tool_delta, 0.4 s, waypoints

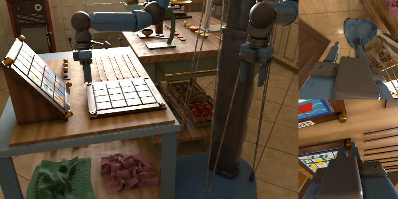R -256 458 1083, 0 100 0, -23 0 97, 20. L 351 405 916, 1 100 0, -70 0 71, 56. Base. Camera 1399, -1 46 89, 100 1 0

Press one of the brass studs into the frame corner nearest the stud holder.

R500500514500500500480 L500500500 B500500500
